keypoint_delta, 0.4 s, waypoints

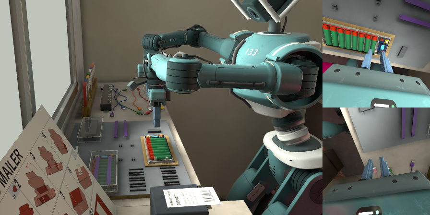R -37 365 1478, 0 100 0, -99 0 -10, 20. L -16 400 1226, -1 100 0, -11 0 99, 24. Base. Camera 485, 0 27 96, 100 0 0

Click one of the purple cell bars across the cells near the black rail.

R421551398499501501499501501 L530475345501499500501499500
